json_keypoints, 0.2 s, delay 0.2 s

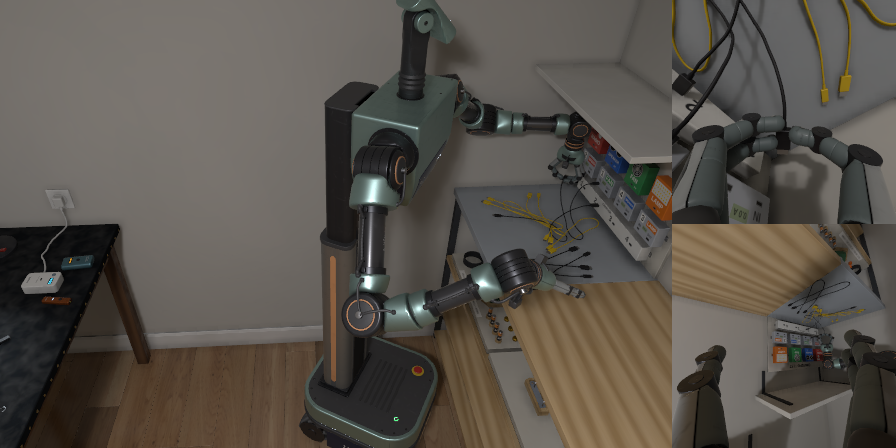R 477 -176 286, 30 76 -58, -93 36 0, 126, tips 0 -75 146, 12 74 147, -12 74 147. L 460 618 93, 3 13 -99, -98 18 0, 7, tips 0 14 129, 12 -8 129, -12 -13 131. Base. Camera 431 -1172 1096, -36 71 -60, 90 45 0
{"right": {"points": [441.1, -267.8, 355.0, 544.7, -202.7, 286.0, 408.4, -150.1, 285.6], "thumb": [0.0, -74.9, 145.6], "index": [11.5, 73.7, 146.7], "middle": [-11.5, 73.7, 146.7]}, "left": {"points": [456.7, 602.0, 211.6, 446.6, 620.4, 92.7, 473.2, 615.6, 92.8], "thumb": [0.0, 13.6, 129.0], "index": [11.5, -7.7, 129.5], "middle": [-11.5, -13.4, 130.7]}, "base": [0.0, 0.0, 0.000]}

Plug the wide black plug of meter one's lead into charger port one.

{"right": {"points": [441.0, -267.8, 355.0, 544.6, -202.7, 286.0, 408.3, -150.1, 285.6], "index": [11.5, 73.6, 146.8], "middle": [-11.5, 73.6, 146.8]}, "left": {"points": [460.6, 620.0, 187.2, 468.1, 640.6, 68.8, 481.9, 626.2, 68.9], "thumb": [0.0, -4.9, 116.0], "index": [11.5, 6.9, 120.4], "middle": [-11.5, 4.4, 120.4]}, "base": [0.1, 0.0, 0.000]}
